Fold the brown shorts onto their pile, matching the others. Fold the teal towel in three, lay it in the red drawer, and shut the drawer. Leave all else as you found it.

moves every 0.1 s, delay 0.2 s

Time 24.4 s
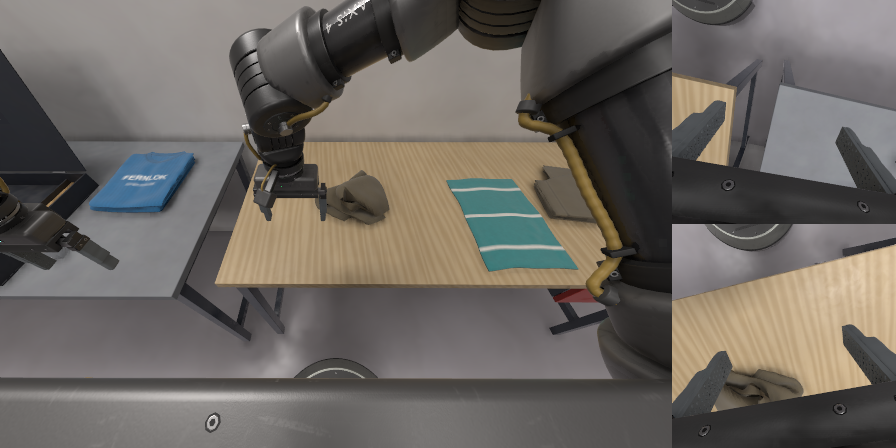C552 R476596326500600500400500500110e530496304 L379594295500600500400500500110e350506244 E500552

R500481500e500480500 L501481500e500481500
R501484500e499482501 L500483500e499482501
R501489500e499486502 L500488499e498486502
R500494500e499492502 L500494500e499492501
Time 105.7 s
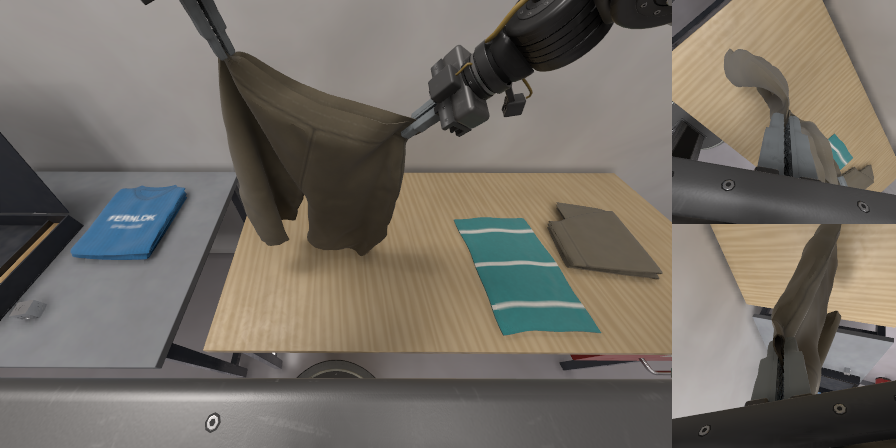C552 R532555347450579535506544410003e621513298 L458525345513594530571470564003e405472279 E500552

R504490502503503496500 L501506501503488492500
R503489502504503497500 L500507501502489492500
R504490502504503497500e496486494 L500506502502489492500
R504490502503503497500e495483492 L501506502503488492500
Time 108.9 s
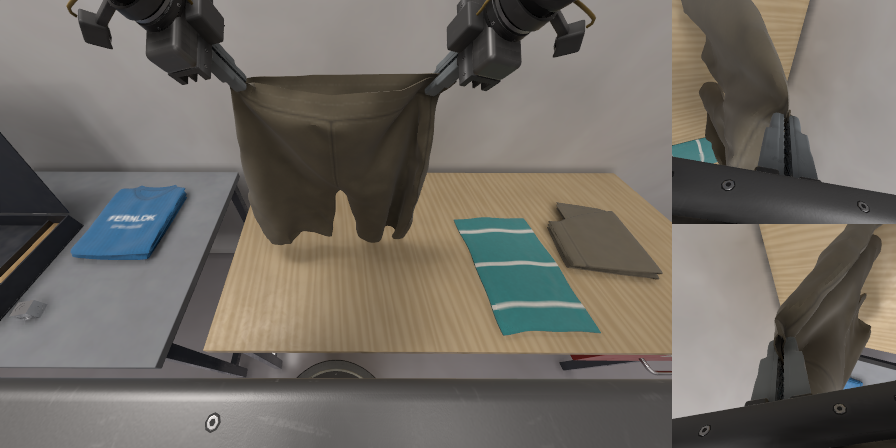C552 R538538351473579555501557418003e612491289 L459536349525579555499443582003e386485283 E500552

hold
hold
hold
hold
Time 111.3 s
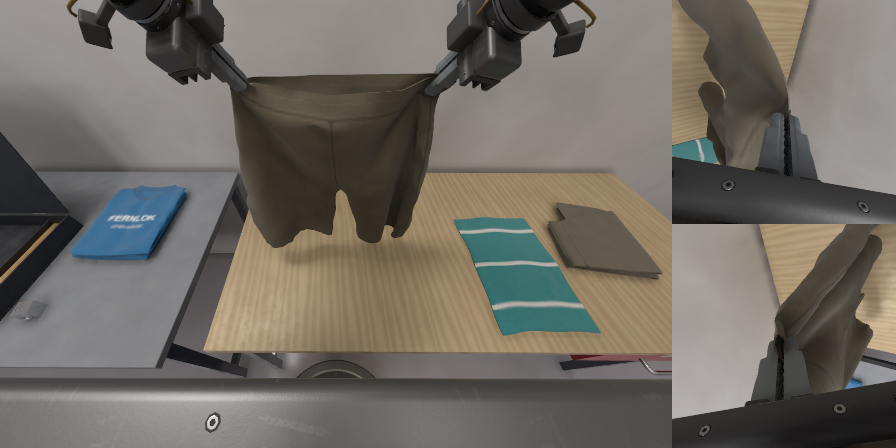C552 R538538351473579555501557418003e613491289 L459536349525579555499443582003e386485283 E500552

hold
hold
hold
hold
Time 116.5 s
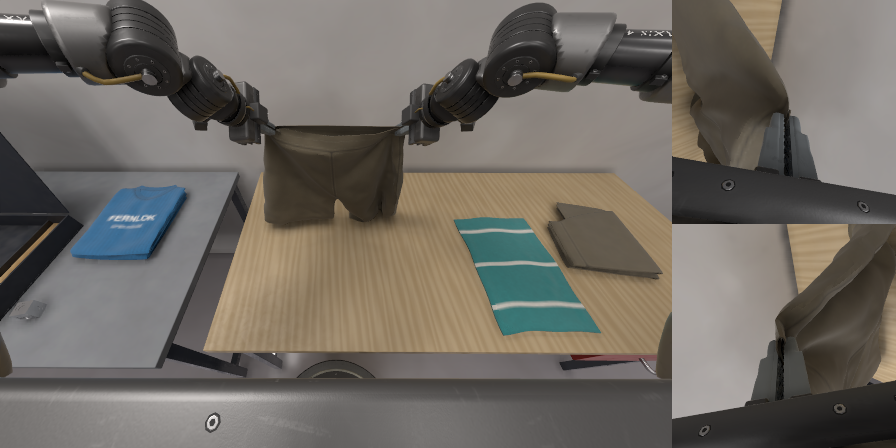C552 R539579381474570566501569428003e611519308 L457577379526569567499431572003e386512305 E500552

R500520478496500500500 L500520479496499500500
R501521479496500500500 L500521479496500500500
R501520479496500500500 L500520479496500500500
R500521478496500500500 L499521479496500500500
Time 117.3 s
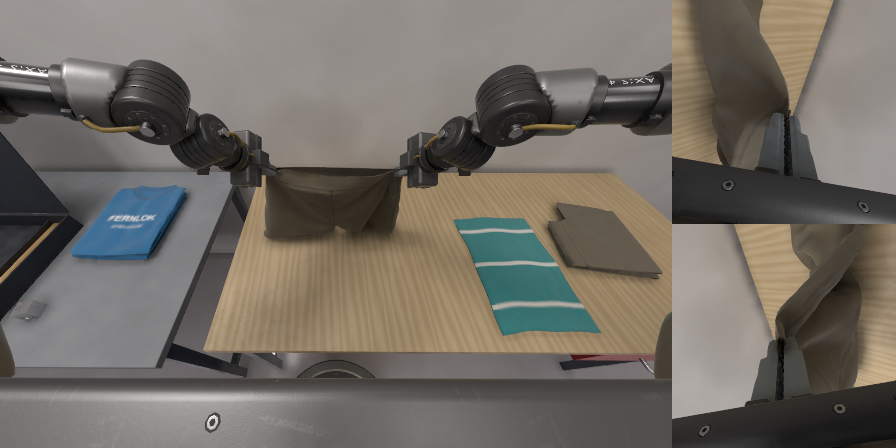C552 R539597363474577559500561421003e614525309 L457596361526577559499439579003e384518306 E500552

R501521478496500500500e501506501 L500521478496500500500
R500520479496499500500e500508502 L500520479496500500500
R500520479497500500500e502510502 L499520479496500500500
R501520478497500500500e501509502 L499520479497500500500
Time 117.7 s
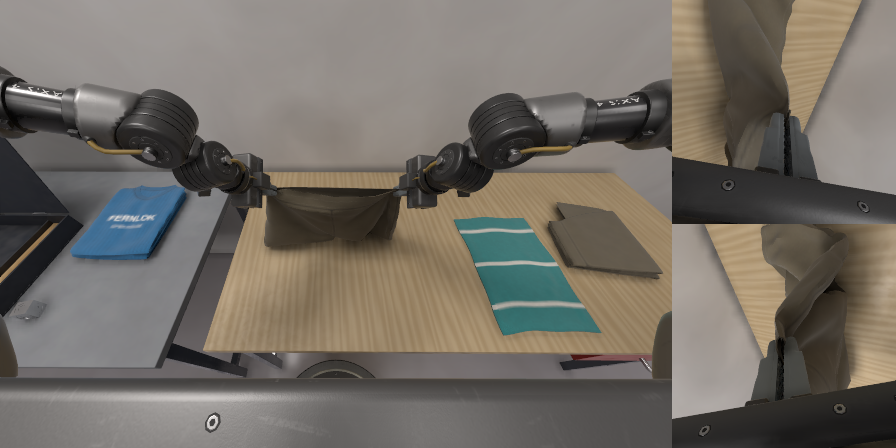C552 R539606354474580554501556417003e614528310 L457605352526580555500443582003e384521307 E500552

R501520478496500500500 L500520479496499500500
R500519479496500500500 L500520479496499501500
R500519479496500500500 L500519479497500501500
R500520478496500500500 L500519479496500500500
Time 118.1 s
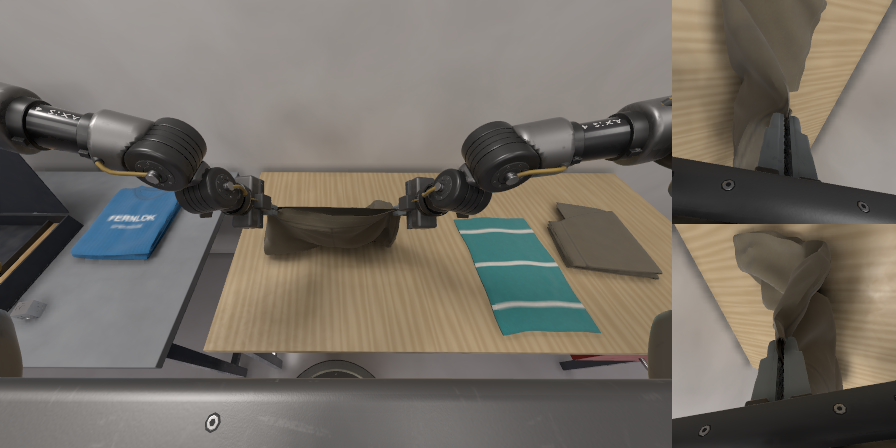C552 R539615345474582550501552415003e614532311 L457613343525582551499448585003e385526309 E500552

R500519479497500500500 L499519479496500500500
R500519479496500500500 L499519479496500500500
R500519479496500500500 L499519480497500500500
R501519478496500500500 L500520479497500500500e506512506
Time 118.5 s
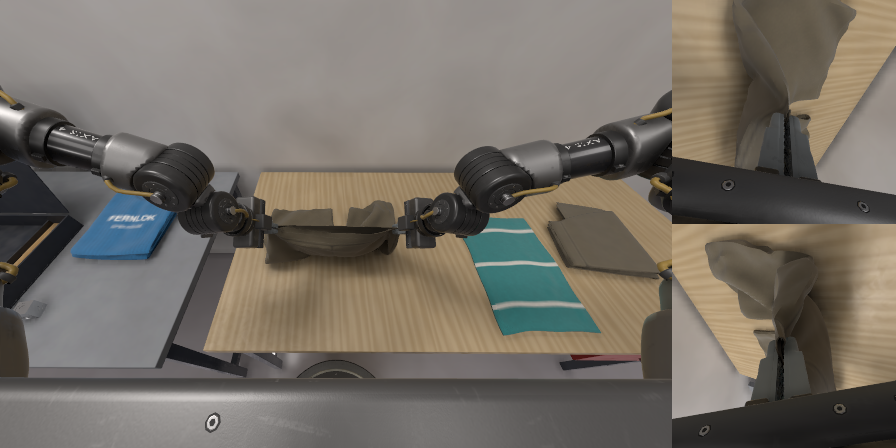C552 R539624335474585546500548412003e613538313 L457622334525585546499453588003e386531311 E500552

R501519478496500500500 L500520479496500500500
R501519479497500500500 L500519479496500501500
R500520479497500500500e496515503 L499519479496500501500
R500519479496499500500e498514503 L499519479496500500500
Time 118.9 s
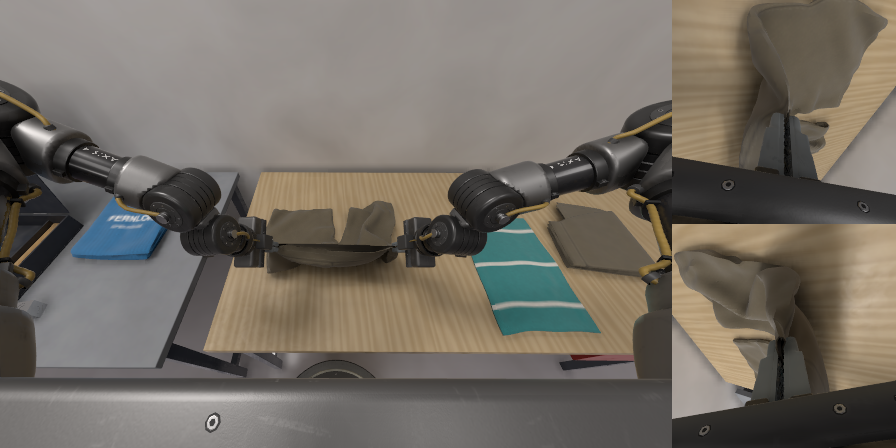C552 R539633326474587541500543410003e611545314 L457631325525587542499457590003e388537314 E500552

R500519479496499500500e498516501 L500519479497500500500
R500519478496500500500 L500520479497500500500
R501518479497500500500 L500519479496500500500
R501519479496500500500 L499519479496500500500
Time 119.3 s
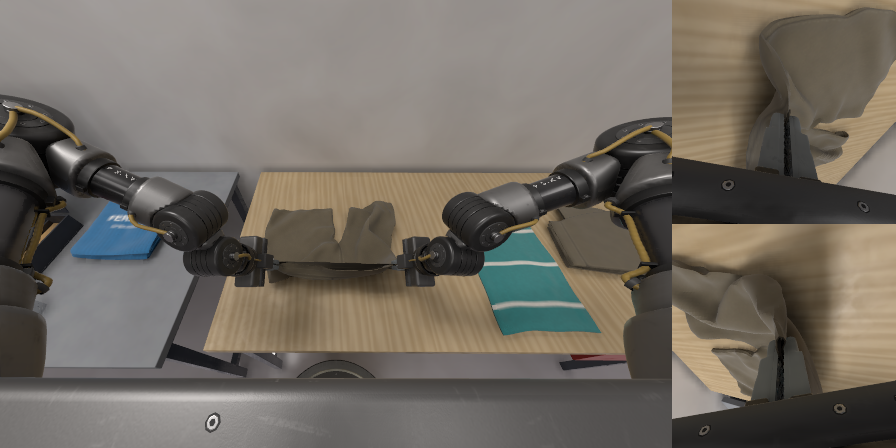C552 R539641317474589537501538408003e610551315 L457639316526589537499461592003e390545316 E500552

R500520478496500500500 L499519479496500500500
R500519478496500500500 L499519479496500500500
R500519478497500500500 L500519479497500501500
R500518478497500500500 L500519479497500501500
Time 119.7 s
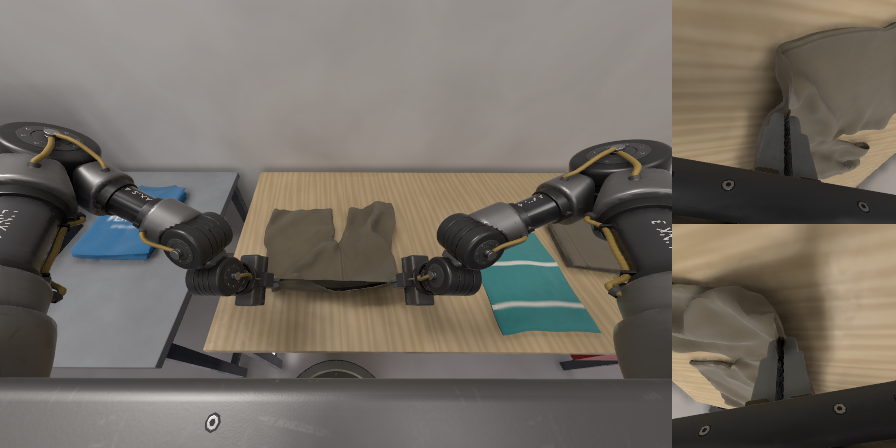C552 R539649308474591532501533406003e609561315 L457647306526591532499467594003e390555316 E500552

R501517477496500500500 L500519478496500500500
R501517477496500500500 L499519477496500500500
R500517476496500500500 L499519476497500500500
R500517476497500500500 L499519476497500500500
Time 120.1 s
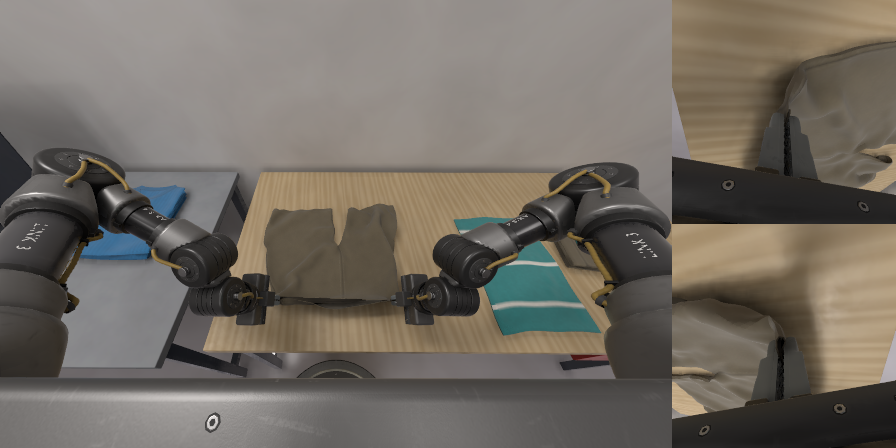C552 R539657298474593527501528404003e608570313 L457656297525593527500472596003e391566315 E500552

R500516477497500501500 L500518477496500500500
R501516476496500501500 L500518477496499500500
R501517476496500500500 L500519477496500500500e495524488
R501513482497500500500 L499515482497500500500e495517489
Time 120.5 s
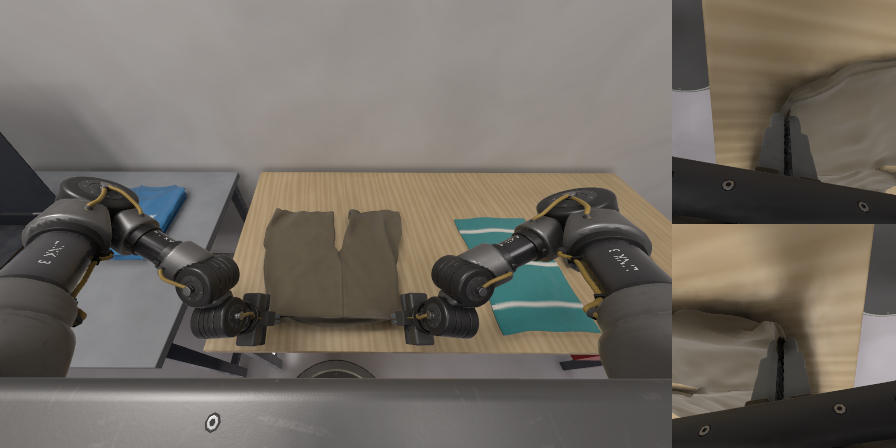C552 R540665288474594522501523403003e610581309 L457664287526594523499477597003e390578311 E500552

R500506491e502505496 Le497509494
R500501498e499498501 L499501498
Re499498501
hold
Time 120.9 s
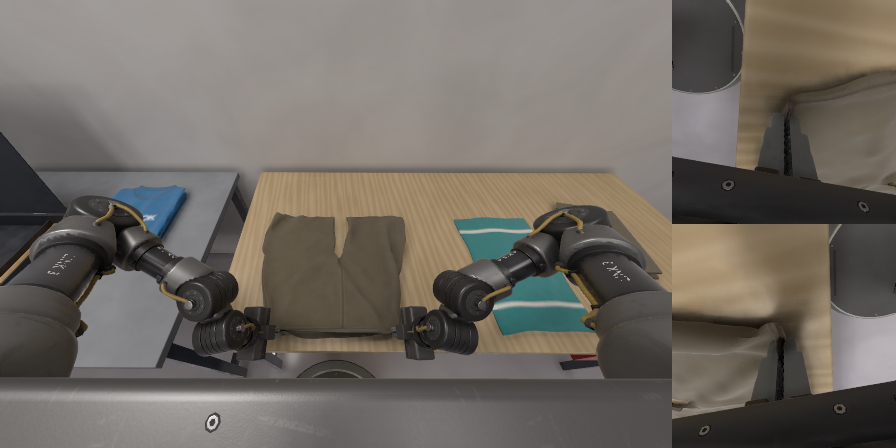C552 R540669283474595520501521402003e610585307 L457668282526594521499479598003e388583308 E500552

hold
R499500498 L500502498
R498501495 L501503496
R498502494 L502503494
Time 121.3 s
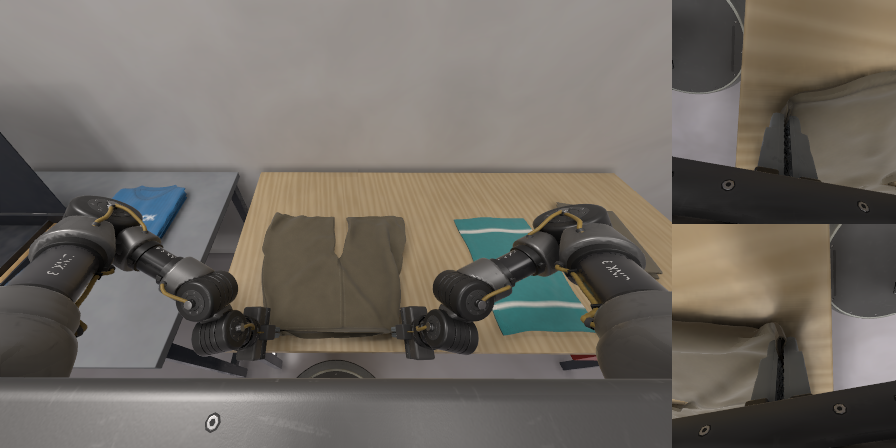C552 R539669283474595520501521402003e610585307 L457668282526594521499479598003e388583308 E500552

R498502494500500500532 L502504494500500500532
L502503496
hold
hold
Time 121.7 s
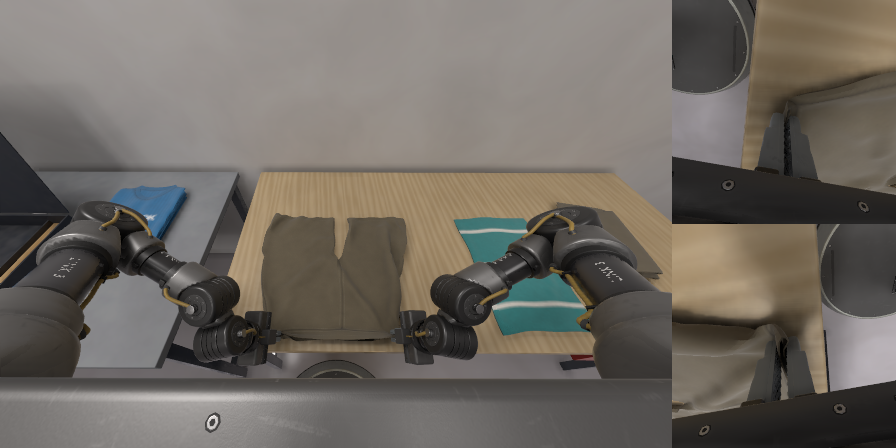C552 R539669280474595520501521402022e608587307 L458669280526594521499479598008e389586307 E500552

hold
hold
R500500500
hold
hold
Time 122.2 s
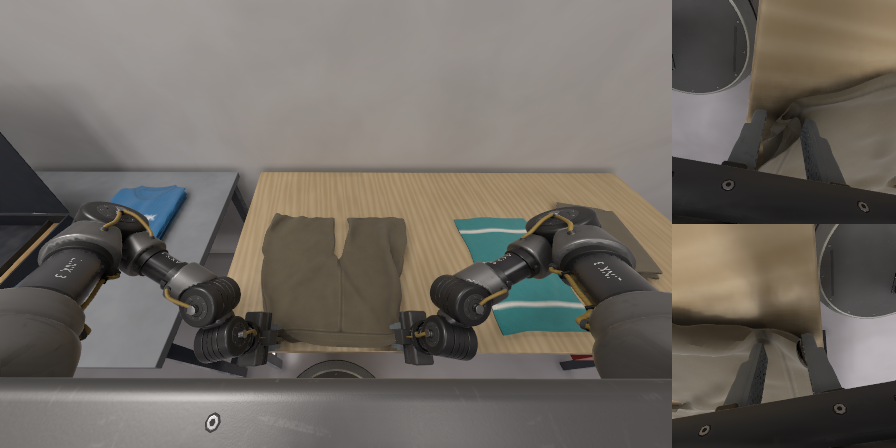C552 R539669281474595520501521402035e609587307 L458669280526594521499479598035e390586307 E500552

hold
hold
L500500501
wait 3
R502494498495500500500 L498494499494500500500e503489505
R505488497489500500503 L496488497489500500503e500480508
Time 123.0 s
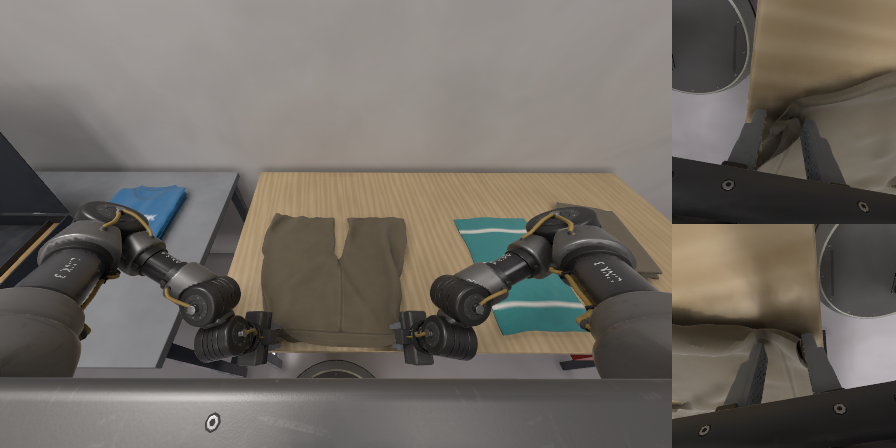C552 R539669280474595520501521402035e609587307 L458669280526594521499479598035e389586307 E500552

R506486497487500500500 L495486497488500501500e497476509
R506486496487500500505 L494486497487500501505e495474507
R506485496488500500500 L495485497487500500500e492473505
R506486497489499499500 L495485498488501500500
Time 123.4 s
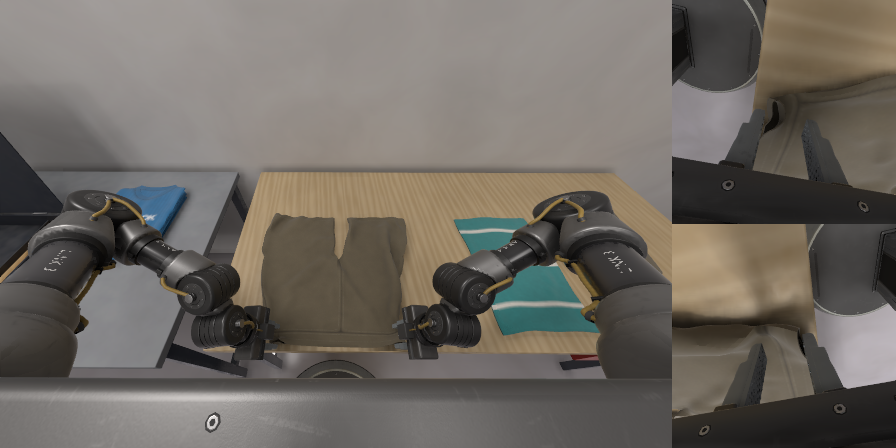C552 R541665279474596506501506400040e610576310 L457665279525596506499494600040e388576310 E500552

R507490499492493499500 L492485506493507501500
R508494501496486499503 L490487516498512501503
R508496502499483499500 L489487521500515501500
R508496502499482498500 L489486522501516502500
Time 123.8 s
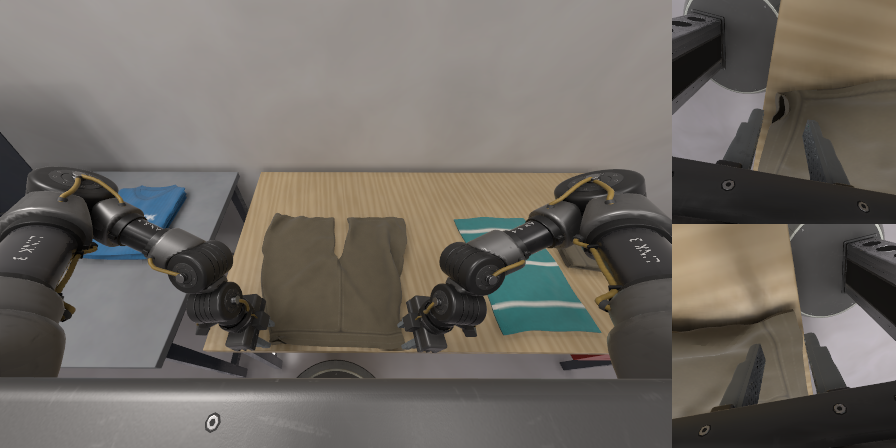C552 R544659278475596491508492401043e613568311 L454658280524597492506507600043e384565311 E500552

R508496501499482498500 L489487522501516502500
R509497502499482498503 L488487521501516502503
R509497502500483499500 L489487521501515501500
R509496502500483499500 L489487521501515501500
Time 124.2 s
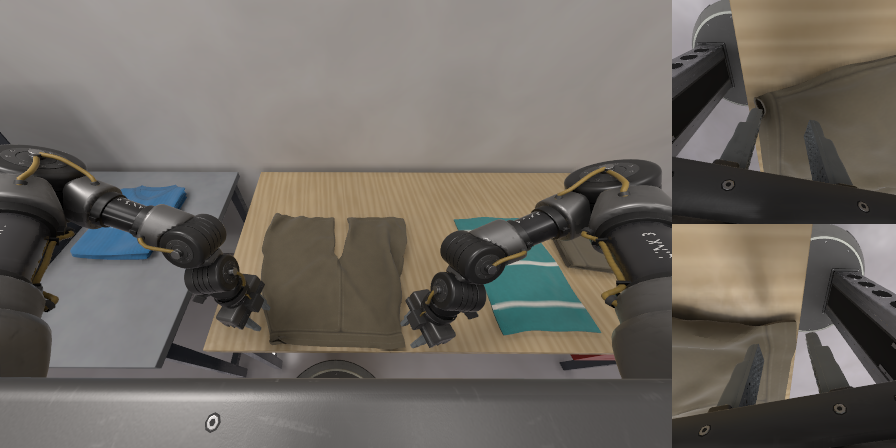C552 R547658279481597483534491406046e612564313 L449652290520597488529506595046e382555311 E500552

R509496501499483498500 L489487521501515502500
R509496502499482498504 L488487522501515502504e502479501
R509496502499482498500 L489487522501515502500
R509497503500483499500 L490488523501515502500
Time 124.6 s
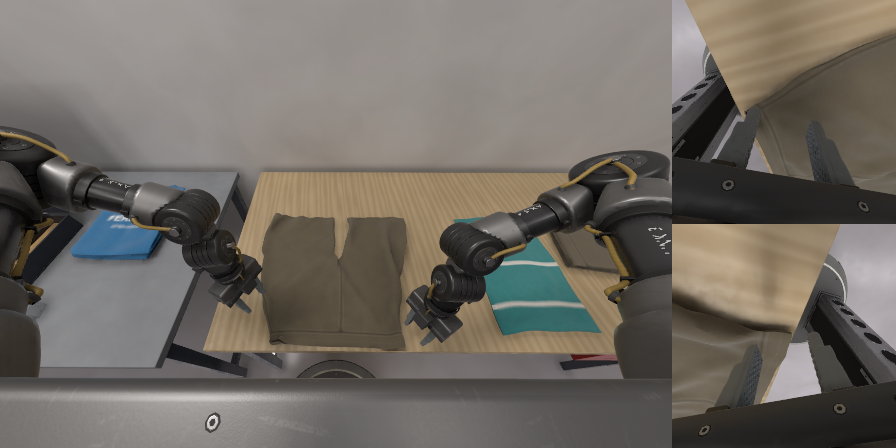C552 R551656280488597479557489419050e610560314 L444647299515598485550506586050e381547310 E500552

R506497502500485500500 L493492526504515503500
R503498500500487501500e495495503 L498496530508514503500
R502499499501487502500 L500499534509514503500
R501499500501487502500 L501499534509514503500
